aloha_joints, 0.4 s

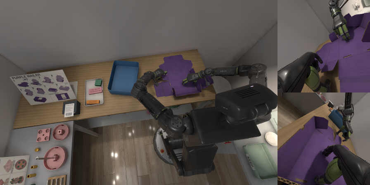R joints 86 36 -125 88 -51 23 115, 470 -110 17, 6 1 -100, 13 99 1, 75, tips 15 0 124, 24 90 125, 6 91 125, -10 41 65, -21 40 58. L joints 78 33 -123 63 17 30 62, 574 121 27, 16 -35 -92, -40 83 -39, 38, tips 16 -11 115, 15 -85 116, 6 -44 74, -10 -40 66, -22 -39 59. Torso joints 460. Base. Camera -62 403 1130, 41 -3 -91, -14 -99 -3
[1.361, 0.576, -2.145, 1.104, 0.302, 0.517, 1.087, 0.40, 0.016, -0.011, 0.115, 0.015, -0.085, 0.116, 0.006, -0.044, 0.074, -0.010, -0.040, 0.066, -0.022, -0.039, 0.059, 1.503, 0.629, -2.182, 1.533, -0.882, 0.394, 2.008, 0.79, 0.015, 0.000, 0.124, 0.024, 0.090, 0.125, 0.006, 0.091, 0.125, -0.010, 0.041, 0.065, -0.021, 0.040, 0.058, 0.460, 0.000, 0.000, 0.000]

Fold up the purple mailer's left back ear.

[1.347, 0.517, -2.124, 1.102, 0.308, 0.458, 1.093, 0.41, 0.015, -0.009, 0.115, 0.015, -0.085, 0.116, 0.006, -0.043, 0.074, -0.010, -0.040, 0.066, -0.021, -0.039, 0.060, 1.480, 0.616, -2.191, 1.512, -0.889, 0.383, 2.002, 0.77, 0.015, 0.002, 0.124, 0.024, 0.092, 0.125, 0.006, 0.091, 0.126, -0.010, 0.041, 0.065, -0.021, 0.040, 0.058, 0.460, 0.000, 0.000, 0.001]
